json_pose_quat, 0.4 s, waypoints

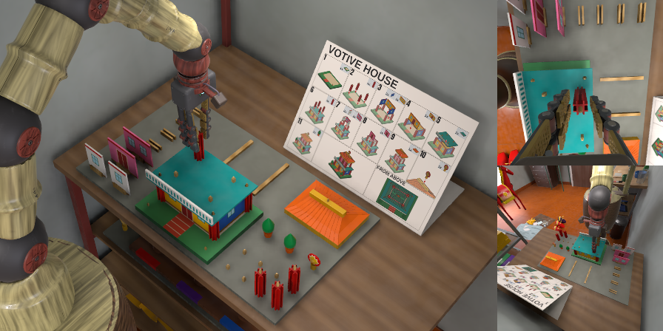R 580 77 185, 0 0 -100, 100 -7 0, 33. Base. Camera -306 -777 1461, 52 41 -75, 62 -78 0
{"arm": {"position": [0.580, 0.077, 0.185], "rotation": [0.002, 0.730, 0.683, 0.001], "gripper": 0.033}, "base": [0.000, 0.000, 0.000]}

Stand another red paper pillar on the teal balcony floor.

{"arm": {"position": [0.573, 0.065, 0.241], "rotation": [-0.001, 0.727, 0.686, 0.000]}, "base": [-0.001, 0.000, 0.000]}
